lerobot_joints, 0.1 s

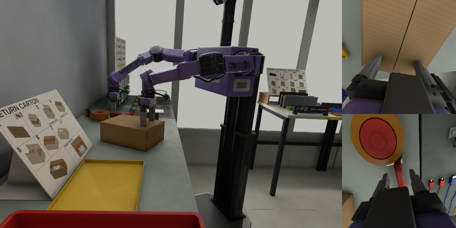R joints 102 45 40 66 -43 -67 48, 578 -416 65, 0 0 -100, -35 -94 0, 57. L joints 90 23 76 91 -64 -90 55, 495 47 117, 0 0 -100, -65 -76 0, 94. Torso joints 823. Base. Camera 825 1063 438, -39 -88 -25, -92 39 5
{"right_j1.pos": 102.1, "right_j2.pos": 44.8, "right_j3.pos": 40.0, "right_j4.pos": 66.4, "right_j5.pos": -43.3, "right_j6.pos": -67.3, "right_j7.pos": 48.3, "right_grip.pos": 61, "left_j1.pos": 89.6, "left_j2.pos": 23.4, "left_j3.pos": 75.7, "left_j4.pos": 91.3, "left_j5.pos": -64.1, "left_j6.pos": -90.3, "left_j7.pos": 54.5, "left_grip.pos": 100, "t1.pos": 822.7, "forward.pos": 0.0, "left.pos": 0.0, "turn_left.pos": 0.0}

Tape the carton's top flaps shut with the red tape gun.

{"right_j1.pos": 94.9, "right_j2.pos": 42.8, "right_j3.pos": 42.3, "right_j4.pos": 61.6, "right_j5.pos": -44.3, "right_j6.pos": -63.3, "right_j7.pos": 45.6, "right_grip.pos": 61, "left_j1.pos": 89.2, "left_j2.pos": 23.0, "left_j3.pos": 75.5, "left_j4.pos": 90.8, "left_j5.pos": -64.3, "left_j6.pos": -90.0, "left_j7.pos": 54.6, "left_grip.pos": 100, "t1.pos": 821.3, "forward.pos": 0.0, "left.pos": 0.0, "turn_left.pos": 0.0}
